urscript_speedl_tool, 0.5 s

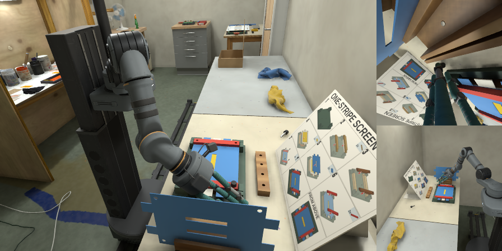R 101 528 422, 71 70 -9, -70 71 9, 29. Base. Camera 572, -4 52 85, 100 7 0

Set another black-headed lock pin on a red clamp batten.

speedl(in_tool([0.002, 0.003, 0.018, 0.00, -0.01, 0.01]), a=5)
rq_move(197)
set_base([0.000, 0.000, 0.000])
